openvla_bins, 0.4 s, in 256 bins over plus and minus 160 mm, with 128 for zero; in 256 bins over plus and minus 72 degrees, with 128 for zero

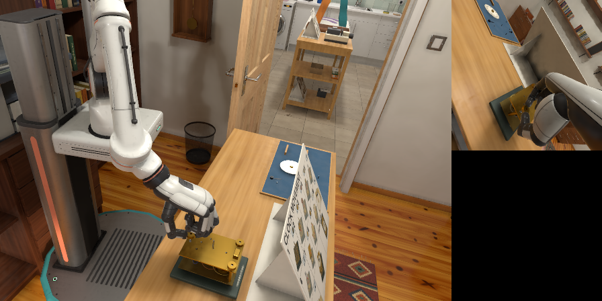R -88 229 803, -2 95 31, 99 -3 16, 6, tips 24 45 155, 26 83 157, 9 63 96, -14 59 85, -31 57 77. Base. Camera 1537, 10 -84 -54

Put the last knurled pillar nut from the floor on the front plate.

127 130 129 128 128 128 5 128 128 128 128 128 128 128 128 128 128 128 128 128 128 128 128 128 128
